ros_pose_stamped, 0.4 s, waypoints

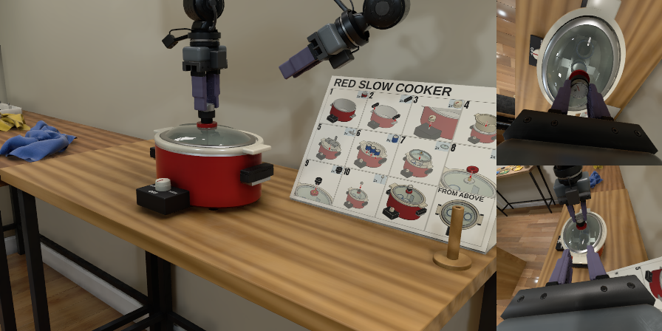R 382 -347 294, -24 81 -54, 96 28 -2, 30. L 332 -146 212, 2 1 -100, 98 20 2, 32. Base. Camera -361 -991 369, 67 69 -26, 72 -70 0
right_pose: {position: {x: 0.3821, y: -0.3467, z: 0.2939}, orientation: {x: -0.531, y: -0.698, z: -0.284, w: 0.387}}
right_gripper: {position: 0.0299}
left_pose: {position: {x: 0.3323, y: -0.1456, z: 0.2116}, orientation: {x: 0.633, y: 0.774, z: 0.010, w: 0.005}}
left_gripper: {position: 0.0321}
base: {forward: 0.0000, left: 0.0000, turn_left: 0.000}

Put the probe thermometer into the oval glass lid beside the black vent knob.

right_pose: {position: {x: 0.3817, y: -0.3467, z: 0.2939}, orientation: {x: -0.530, y: -0.699, z: -0.283, w: 0.388}}
left_pose: {position: {x: 0.3322, y: -0.1456, z: 0.2106}, orientation: {x: 0.632, y: 0.775, z: 0.010, w: 0.005}}
left_gripper: {position: 0.0461}
base: {forward: 0.0000, left: -0.0001, turn_left: 0.000}
